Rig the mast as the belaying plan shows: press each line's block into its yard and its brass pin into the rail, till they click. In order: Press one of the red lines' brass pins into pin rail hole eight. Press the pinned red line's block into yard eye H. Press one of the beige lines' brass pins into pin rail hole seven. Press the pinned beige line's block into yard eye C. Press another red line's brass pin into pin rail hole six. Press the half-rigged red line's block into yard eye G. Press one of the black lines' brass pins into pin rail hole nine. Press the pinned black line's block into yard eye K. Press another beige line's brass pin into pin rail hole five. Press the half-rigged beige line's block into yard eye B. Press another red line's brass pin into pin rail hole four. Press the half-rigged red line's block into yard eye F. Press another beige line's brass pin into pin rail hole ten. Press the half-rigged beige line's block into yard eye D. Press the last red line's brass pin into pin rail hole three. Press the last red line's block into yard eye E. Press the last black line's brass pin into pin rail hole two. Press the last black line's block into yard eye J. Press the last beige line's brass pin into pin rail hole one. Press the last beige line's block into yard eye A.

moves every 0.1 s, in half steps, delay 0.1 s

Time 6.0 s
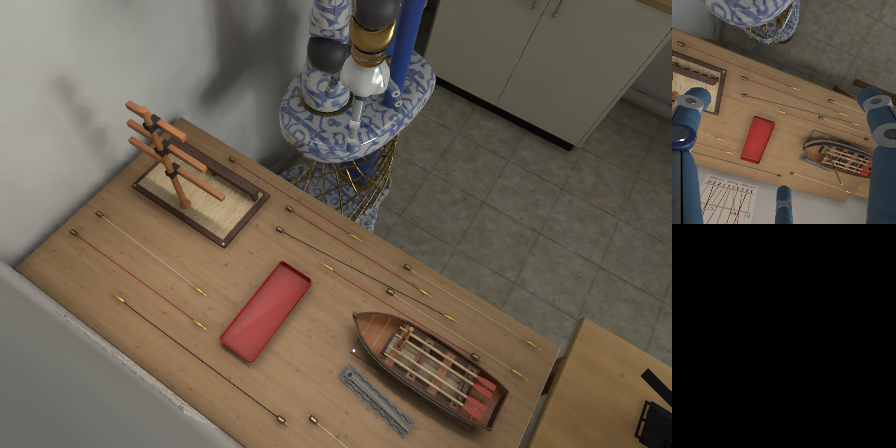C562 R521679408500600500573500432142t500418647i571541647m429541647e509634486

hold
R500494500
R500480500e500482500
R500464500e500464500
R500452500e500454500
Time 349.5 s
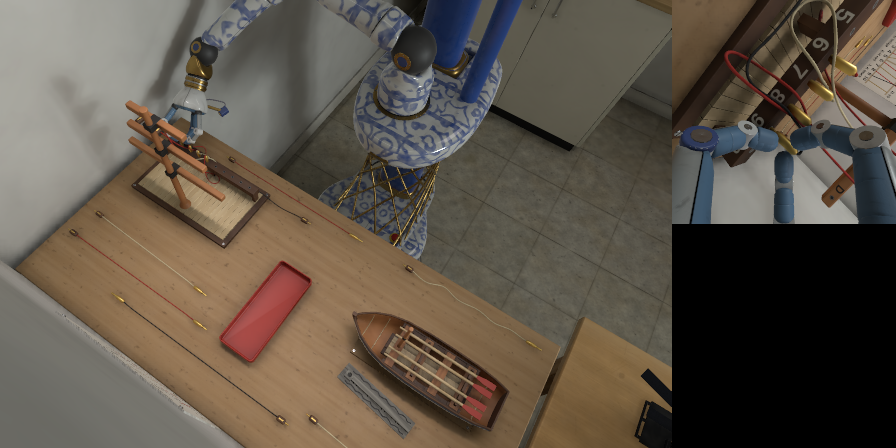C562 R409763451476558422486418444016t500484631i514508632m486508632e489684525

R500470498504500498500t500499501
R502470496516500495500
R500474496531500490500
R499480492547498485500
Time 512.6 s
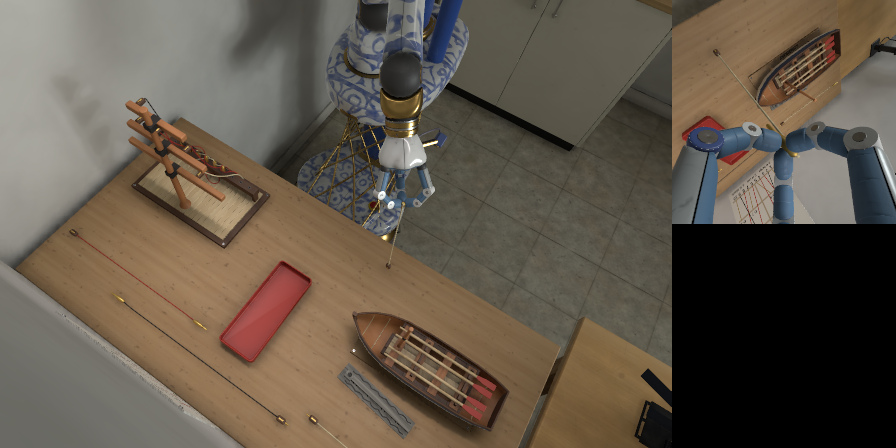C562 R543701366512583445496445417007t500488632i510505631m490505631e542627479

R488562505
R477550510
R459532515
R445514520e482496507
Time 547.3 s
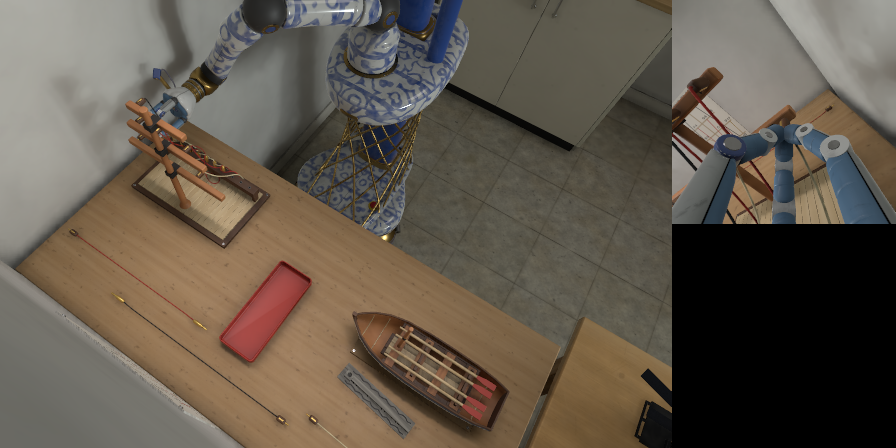C562 R394743444445501417473594519000t500493647i506503647m495503647e470675477

R484500477t500535472i461477456m540477455
R484500477
R482500473m539478456
Rm539478457
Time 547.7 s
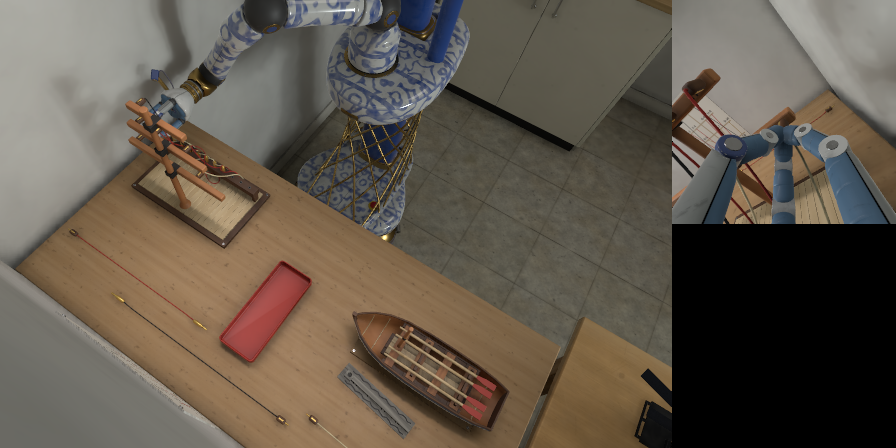C562 R393743444445501417473594519000t500494647i505502646m495502646e470676477

R484500473i462479458
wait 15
R484498473
R488500477t500527480i468483470m532482470
R493500484t500510492i487493490m513493490
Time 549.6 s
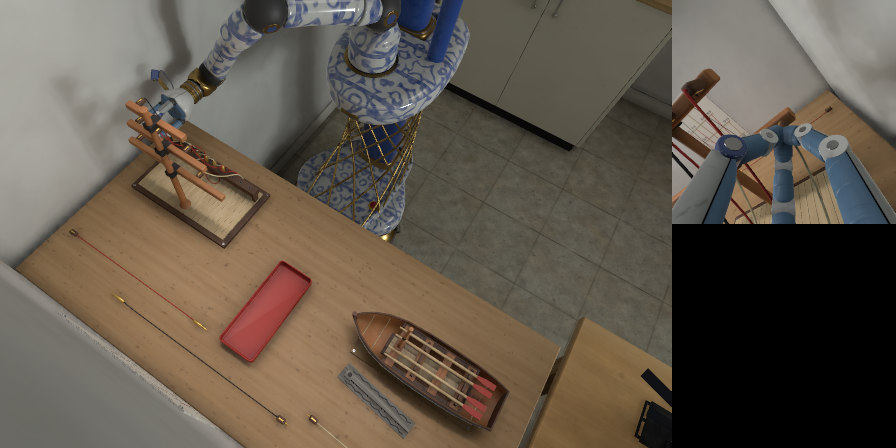C562 R393743444445501417473594519000t500494647i505502645m496502646e470676477

R497498492t500495499i504503500m495503500
R506498504t500493500i507505501m493505501
R515498519t500493501e495492514
R525500538t500497501e492484527
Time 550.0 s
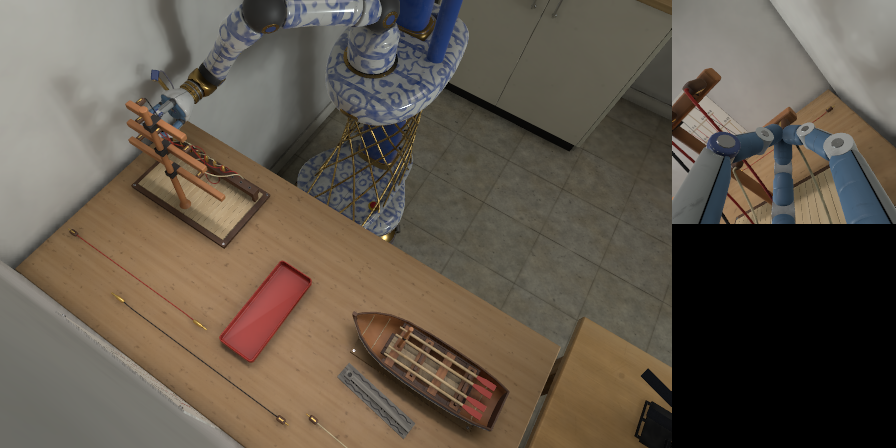C562 R394743444445501416473594519006t500488646i509505646m491505646e470674478

R531500550e492482529
R538498556504500498500
R542498557508498493500e500468528
R552496557515498489500e508450532
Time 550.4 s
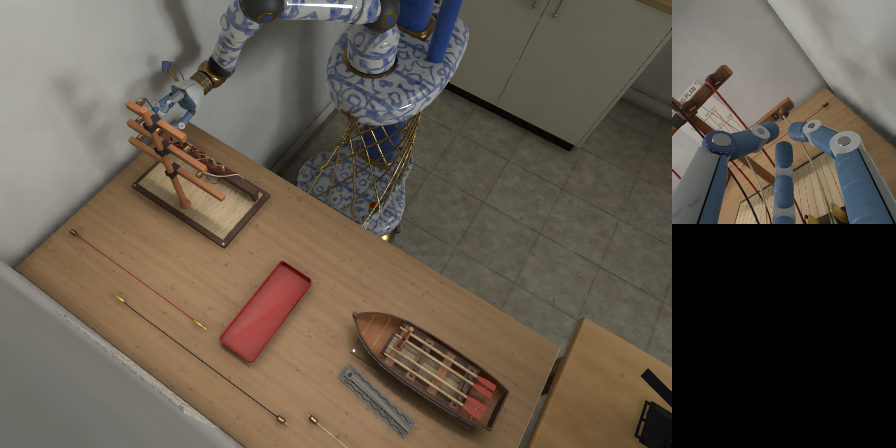C562 R401743454444503417474594521012t500486647i512507646m488507646e469669484

R561494546521498485500e525436518
R574490523529498480500
R584484502535498478500
R595480482538498475500
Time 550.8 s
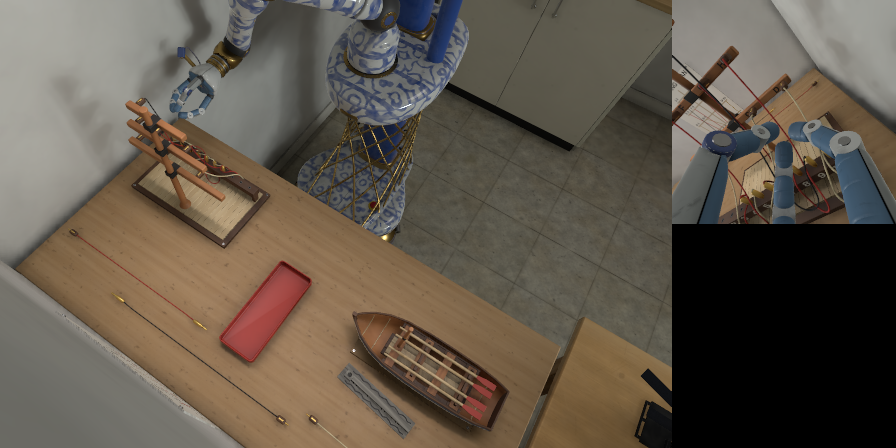C562 R415742462446523419485592536012t500486647i512507646m488507646e479653484

R602480469540500473500
R606480461540500473500
R606480461538498473500
R606478461538498471500
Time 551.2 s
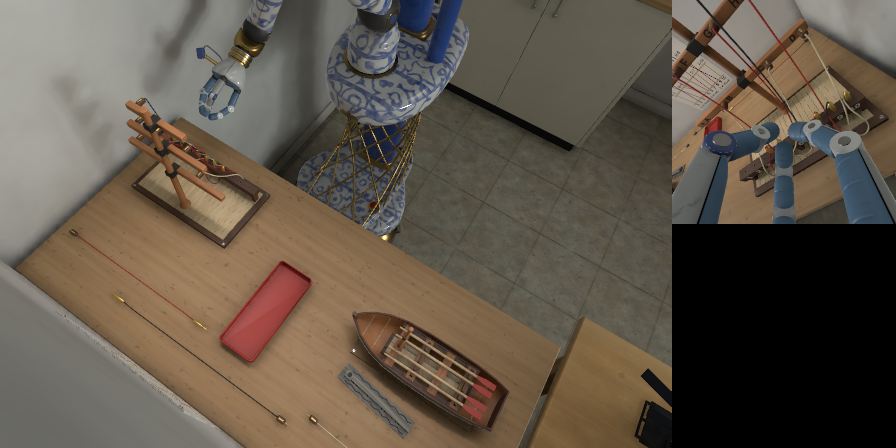C562 R436739456453553429500580560012t500486647i512507646m488507646e505632485

R606480463538500471500
R596482468536500476500
R580484471531498480500
R555488478523500484500
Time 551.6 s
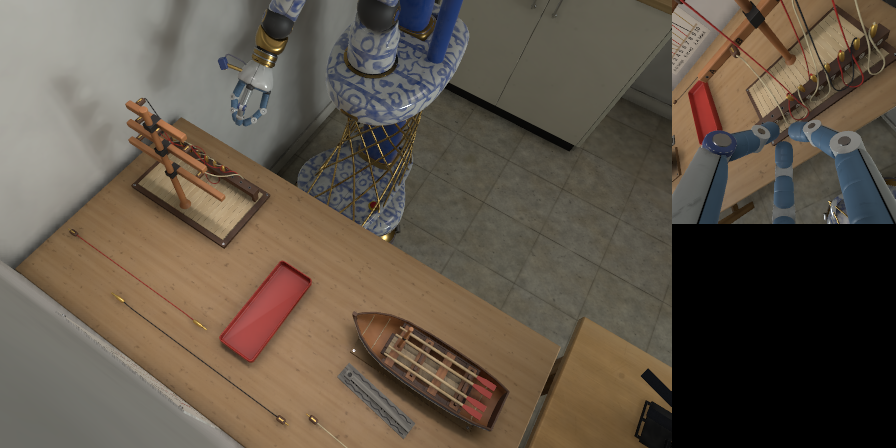C562 R457736450465577446512561578012t500486647i512507646m488507646e525621500

R533492486515500491500
R518496493508500495500
hold
hold
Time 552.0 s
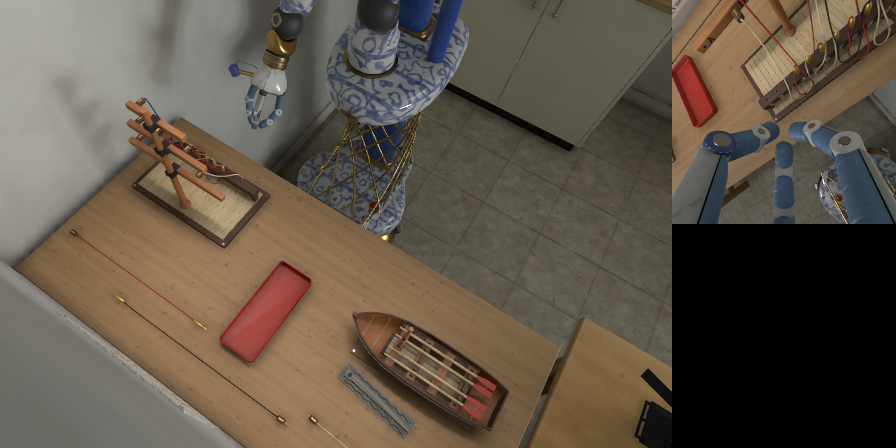C562 R463734448469583454515553584012t500486647i512507646m488507646e528619503

hold
B501501500
B505504500
B512508500
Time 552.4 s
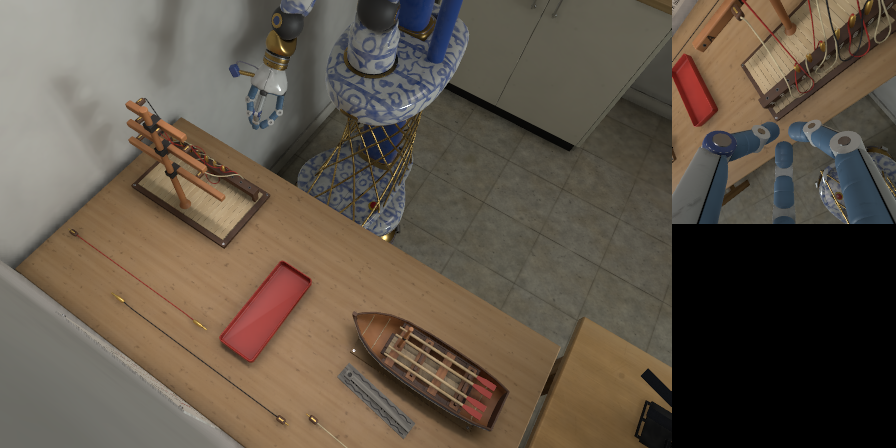C562 R464734447469583453516553584012t500486647i512507646m488507646e528619502

B518513500
B524517500
B529520500
B534523500
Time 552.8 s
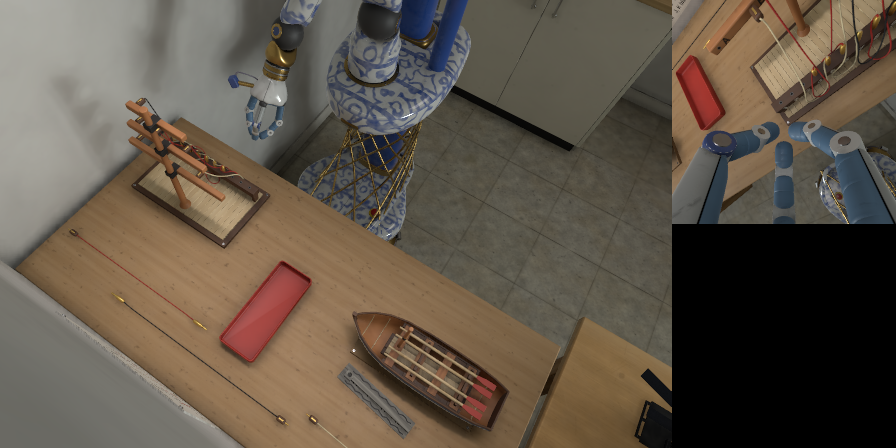C562 R464734435469583453516553584012t500486647i512507646m488507646e528619491

B538527500
B541529500
B544532500
B547534500
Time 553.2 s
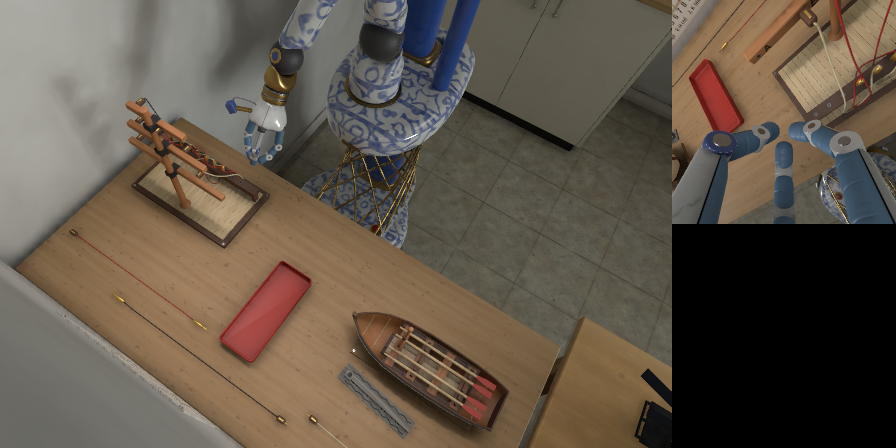C562 R465734414470583453516553584012t500486647i512507646m488507646e529619470

B548534501
B549534501
B549534500
B548534500
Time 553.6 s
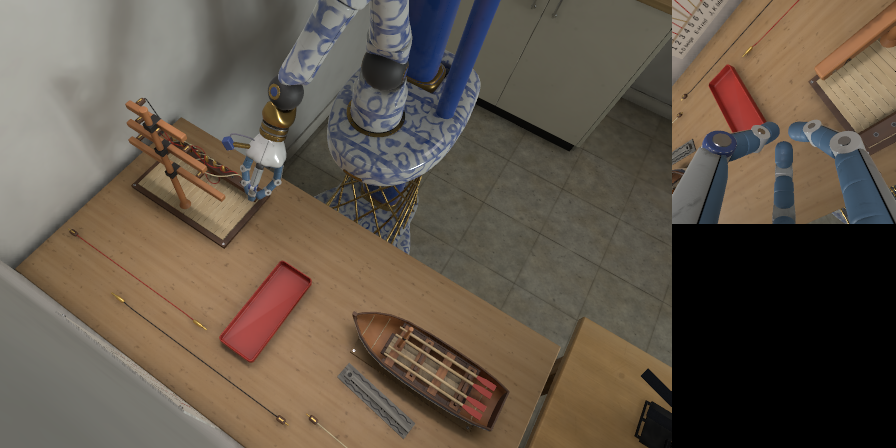C562 R466734389470583453515553584012t500486647i512507646m488507646e530619444

B545532500
B543530500
B540528500
B535525500
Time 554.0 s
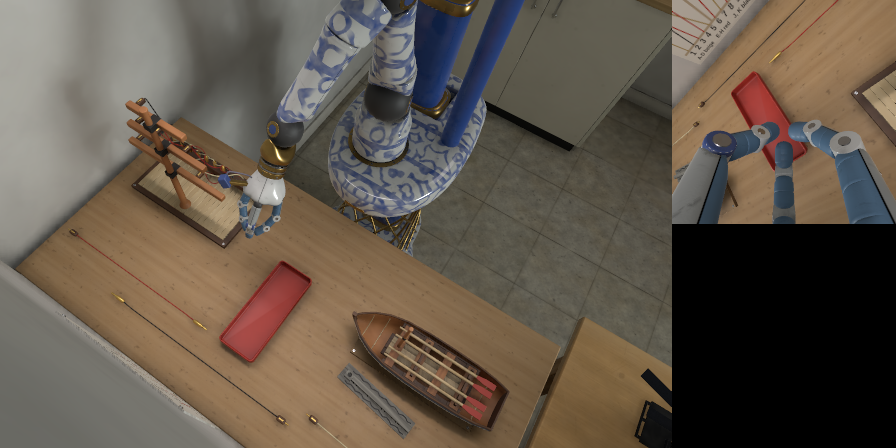C562 R466734366470583454515552584012t500486647i512507646m488507646e530619422

B531522500
B526518500
B521515500
B514510500
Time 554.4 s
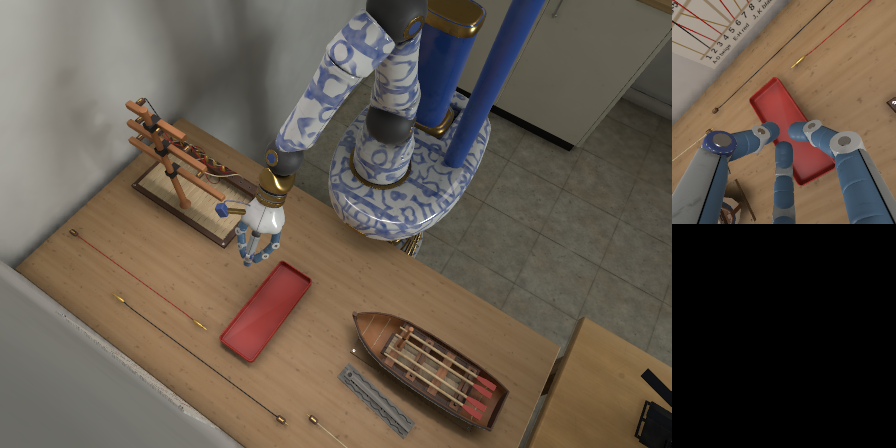C562 R467734352470583454515552584012t500486647i512507646m488507646e531619408

B508506500
hold
hold
hold
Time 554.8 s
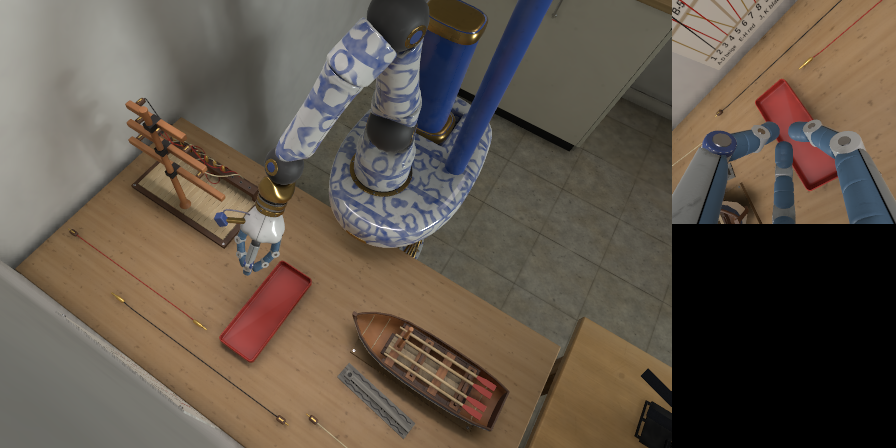C562 R467734350470583453515552584012t500486647i512507646m488507646e531619405

hold
hold
Rt500498501i502501501m498501501
Rt500485505i513508505m486508505
Rt500461506i534520506m466520506
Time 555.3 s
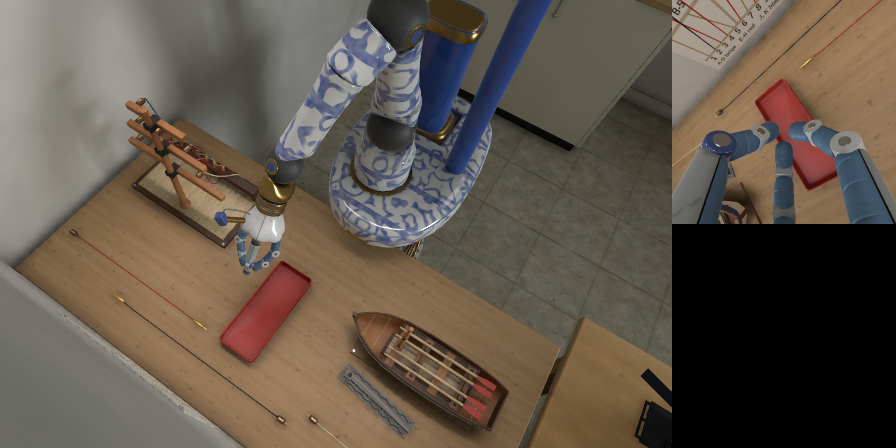C562 R467734350470583453515553584020t500482649i516509648m485509648e531619405

Rt500446501i549528501m451528501
Rt500451495i545526495m455526495
Rt500469493
hold
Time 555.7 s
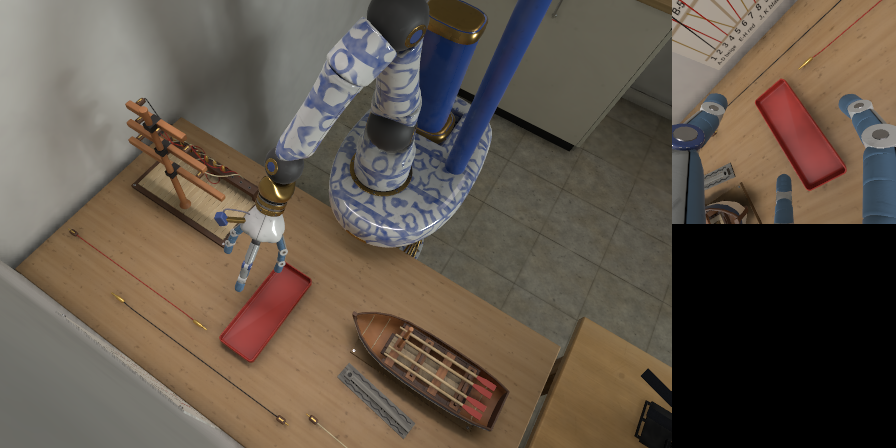C562 R467734350470583453515553584138t500422648i566538649m434538649e531619405

hold
hold
hold
R498502498502498500500t500510500i496498500m504498500
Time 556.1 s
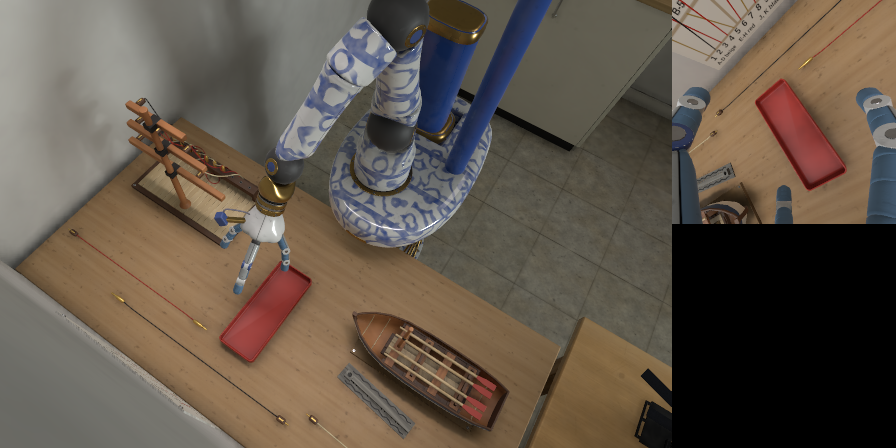C562 R467734350470583453515553584142t500417646i570541647m430541647e531619405

R494504498502494500500t500514500i491495500m509495500
R488508495504490500500t500512500i490494500m510494500
R482512493506488498500t500508500i491495500m509495500
R477516491508484497500t500505500i491495500m509495500
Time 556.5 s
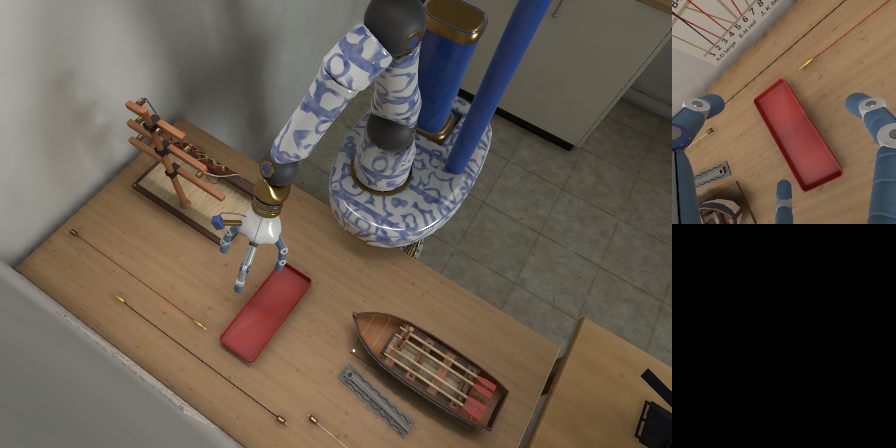C562 R465736349473585454510550586121t500433647i559534647m441534647e529621401

R475518492508482497500t500504500i491495500m509494500
R475518492508480497500t500505500i491495500m509494500
R475518492506480498500t500506500i491494500m510495500
R475518492506480498500t500507500i491494500m510495500
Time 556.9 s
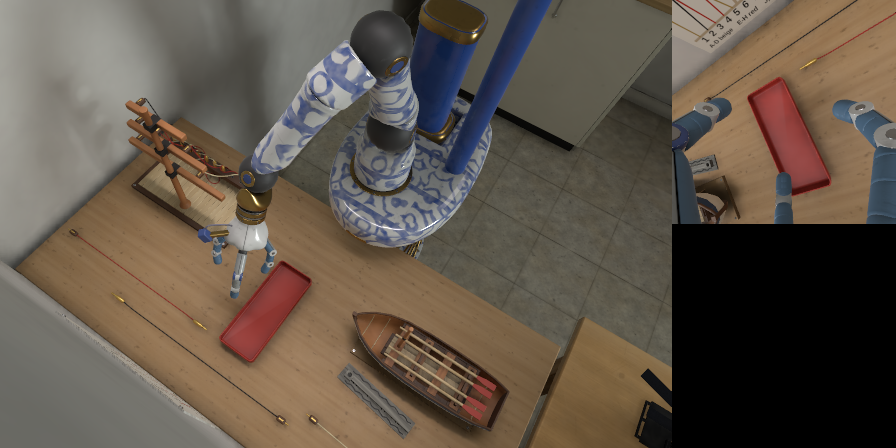C562 R460740347481588456499545589099t500439647i549528647m452528647e523624393

R475518490506478498500t500508500i490494500m510495500
R475518490506478498500t500508500i490495497m510494496
R473518490506478498500t500508500i490494492m510494492
R473518492506480498500t500508500i490494489m510494488
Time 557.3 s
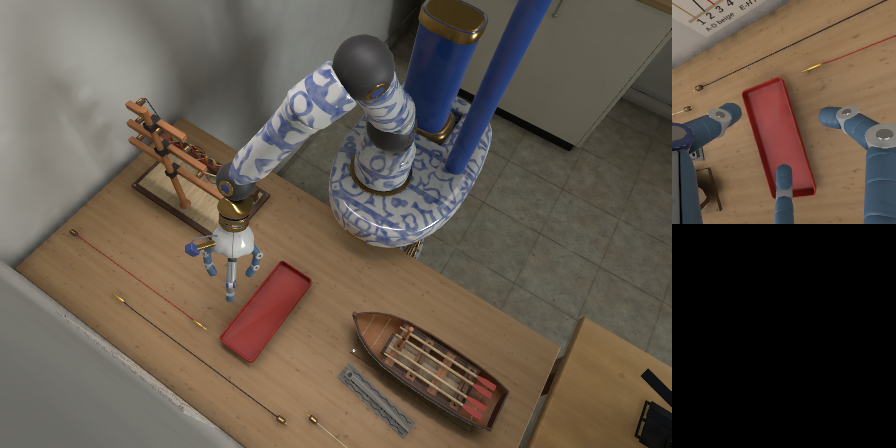C562 R455744345490590458485541590072t500449647i536521644m465520643e517630385

R475518492506480498500t500510496i490494489m510494489
R475518490504478498500t500511492i490495493m509494494
R475518490504478498500t500512489i491495497m509495498
R473520490504478498500t500512490m505497499
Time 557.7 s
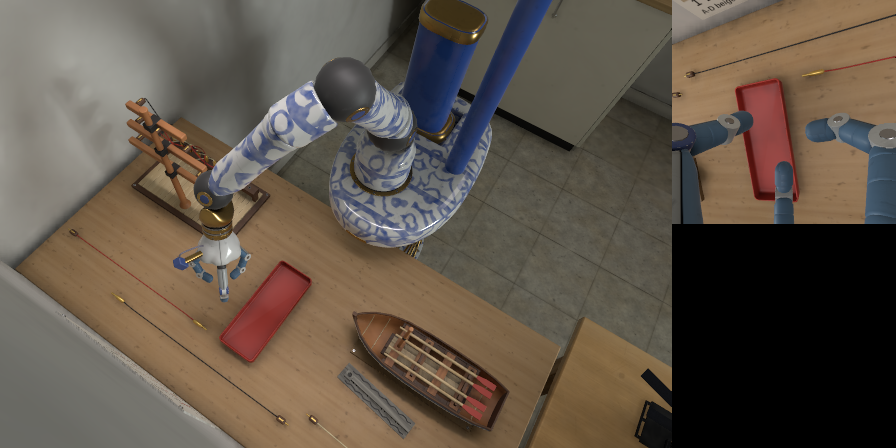C562 R450748343498592460473538589048t500461641i525514633m475514633e512634381

R473518490504478496500t500510494i495497500m505497500
R473518492502478496500t500507497i495497500m505497500
R475518492502480498500t500505499m504498500
R475518492502480498500t500504500
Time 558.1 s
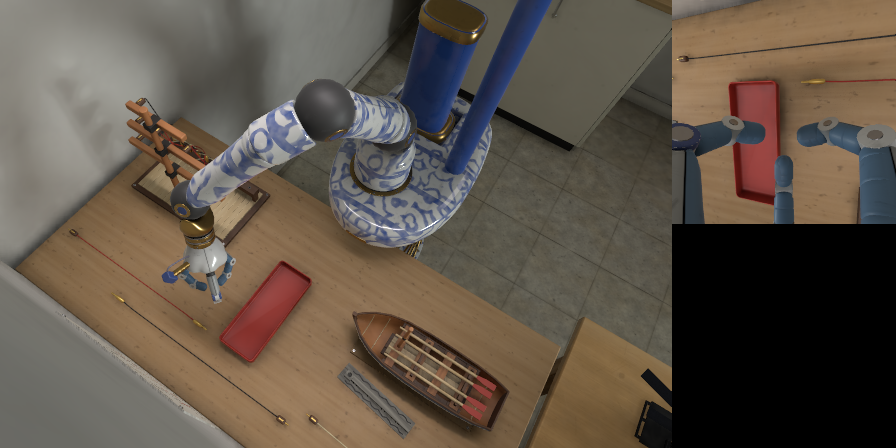C562 R444752341507593463459536584028t500474633i517510633m483510633e502643376

R475518490502478496500t500504500
R473520490502478496500t500503499i498499499m502499499
R473520490500478496500t500505497i493496496m507496496
R475518490500480496500t500501500i500500499m501500500
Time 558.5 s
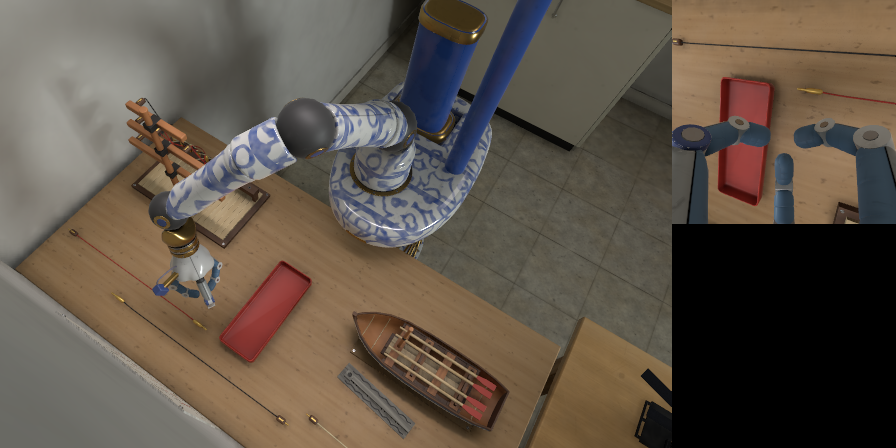C562 R439756339516593467447537577020t500479632i514508632m486508632e495651373

R475518492500480496500t500504499i496498498m504498498
R473518492500478496500t500501502i504502502m496502502
R473518490500478496500t500501501
R475520490498478496500
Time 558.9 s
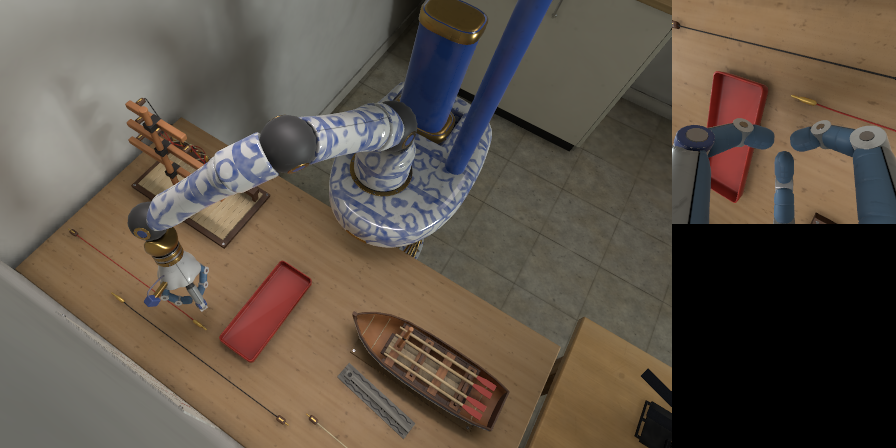C562 R434760337524592470437538568020t500481633i515509632m485509632e487661372

R475520490498480494500
R473518492498480494500
R473520492498478494500
R477518491498480496500
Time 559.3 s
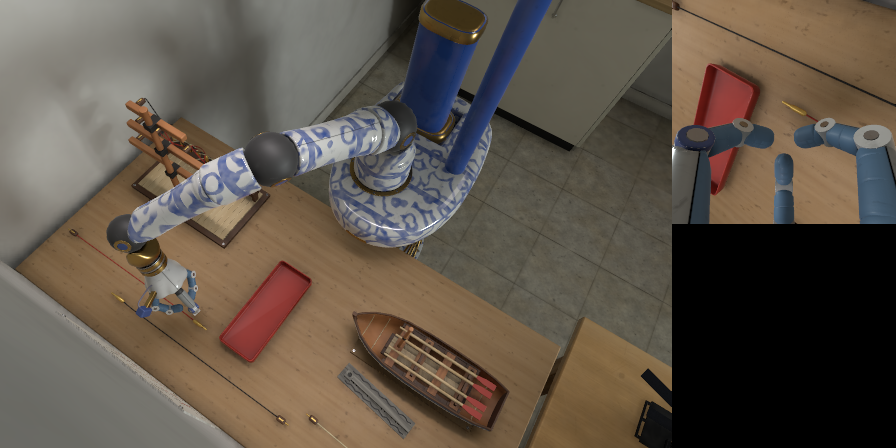C562 R429764335533591474429542556022t500481633i517509633m483510633e479673373

R482514493498484496500
R488510495498490498500
R492508497498494498500
hold
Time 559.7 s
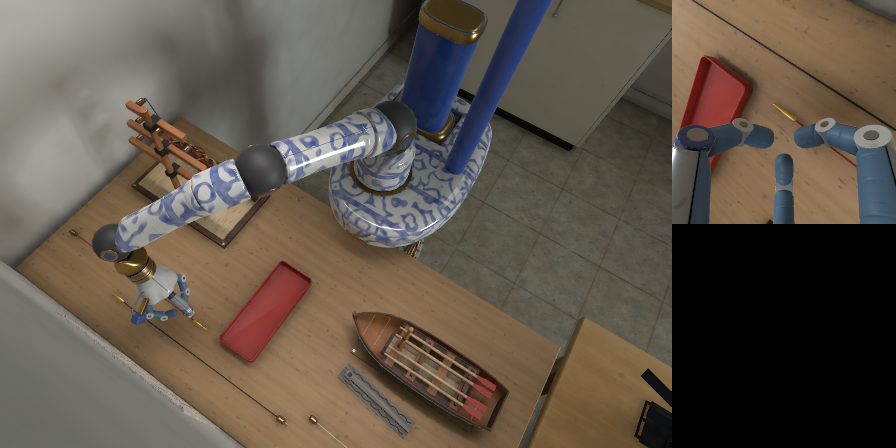C562 R426767334537590476425544550022t500481633i517509633m483510633e475682374

R498500500
hold
hold
R504512500
R508526497
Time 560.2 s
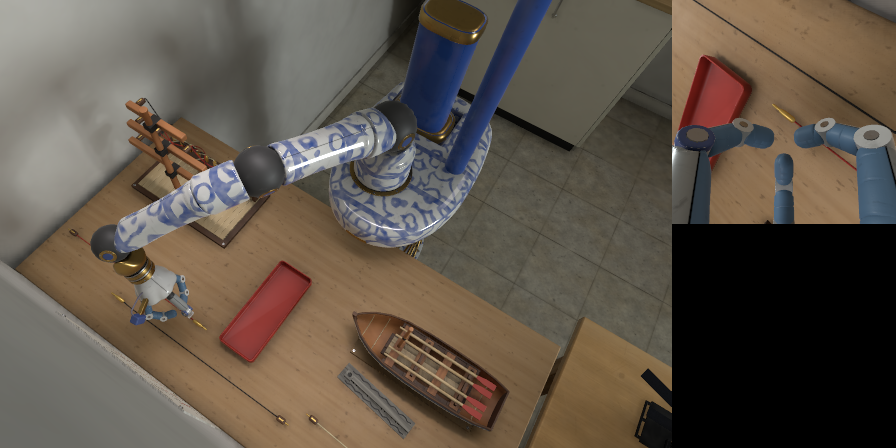C562 R426768334537590476425544549022t500481633i517509633m483510633e475682374

R516544495
R520554495
R522556493
R519546491
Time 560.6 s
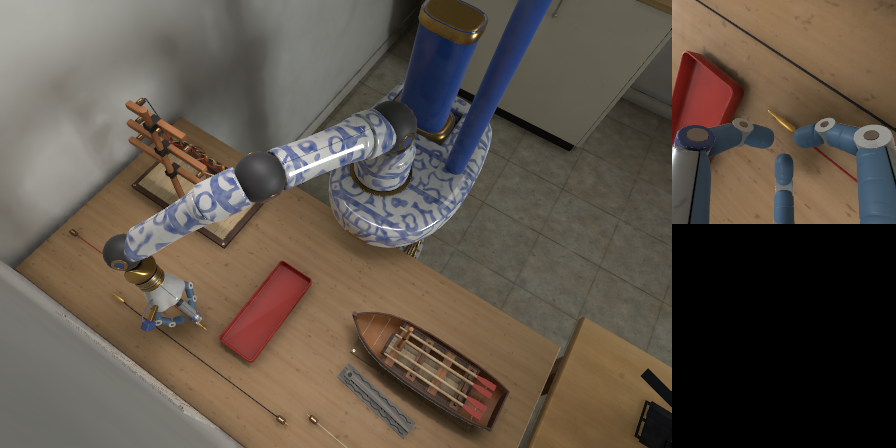C562 R430778333537590476425544549022t500481633i517509633m483510633e475685372

R515536491
R510526493
R504516498500502502500
R502510500
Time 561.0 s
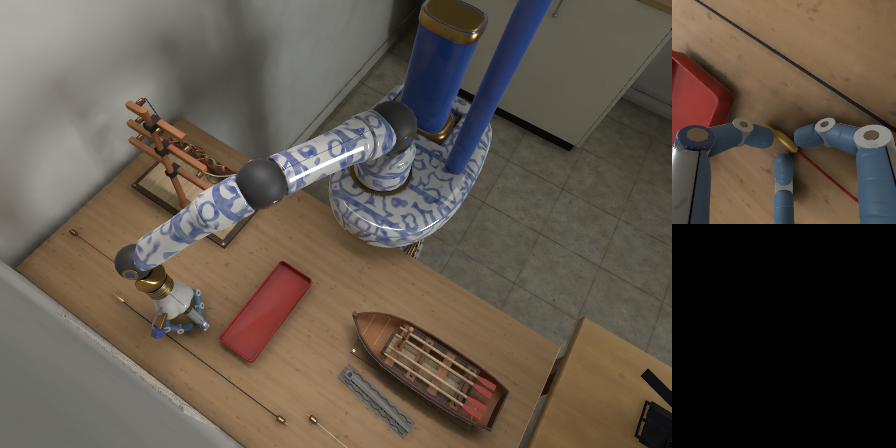C562 R432784332537590475425544550021t500481633i517509632m484509632e476687371

Ri500501501m500501501
hold
Rm499502502
Ri500502502
Rt500503500i498501501m501501502
R502508500t500505500i496499501m503499502
Rt500505500
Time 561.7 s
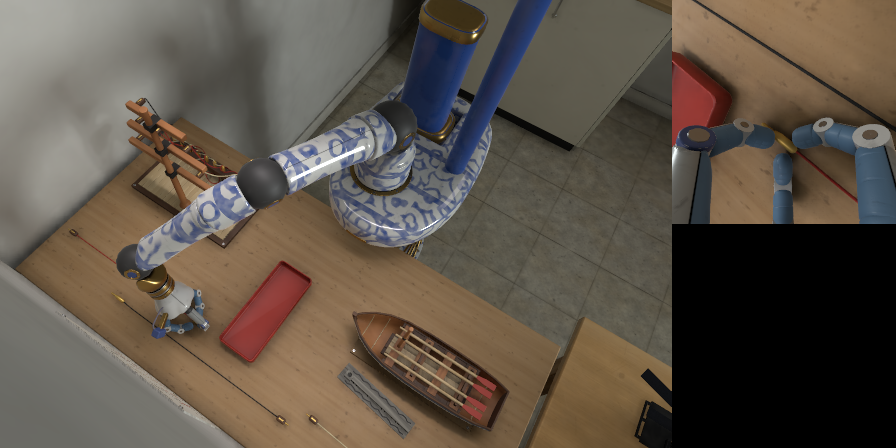C562 R432784332536590475425544550017t500484633i515507631m485507631e476687371

Rt500504500i496499501m503500501
Rt500499500i496499501m504500501
Rt500499500i496499501m504499501
Ri501502501m504499501
